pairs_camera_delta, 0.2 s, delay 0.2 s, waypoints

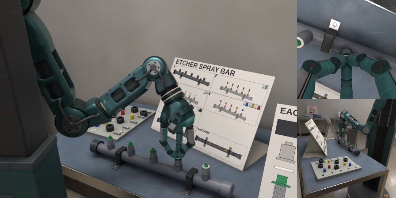R 84 150 844, 5 93 36, -74 -21 64, 3, tips 0 -9 153, 9 5 153, -9 5 153. Base. Camera 556, -6 -93 -37

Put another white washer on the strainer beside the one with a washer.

position x=+0 y=+0 z=+0 rotation rx=+0.1 ry=+0.9 rz=+0.4 grip=+6 thumb thumb_x=+0 thumb_y=-5 thumb_z=+0 index index_x=+3 index_y=+2 index_z=-1 middle middle_x=-3 middle_y=+2 middle_z=+0 | base forward=+0 left=+0 turn_left=+0.0
